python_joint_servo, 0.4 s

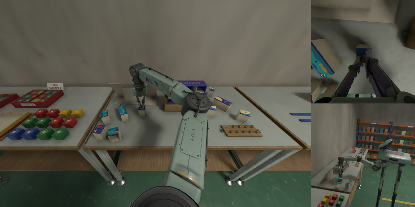R joints 18 98 -83 79 96 -98 -130, 772 224 95, 0 0 -100, 22 -98 0, 11. Torso joints 617. Base. Head 11 39. Camera 239 17 558, 76 15 -63, 20 -98 0
arm.servo_j([0.309, 1.705, -1.457, 1.381, 1.683, -1.708, -2.274])
arm.gripper.move(0.011)
torso.move(0.617)
base.move(0.000, 0.000, 0.000)
head.move(0.197, 0.679)

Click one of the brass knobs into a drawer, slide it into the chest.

arm.servo_j([0.473, 1.757, -1.397, 1.579, 1.703, -1.697, -2.078])
arm.gripper.move(0.000)
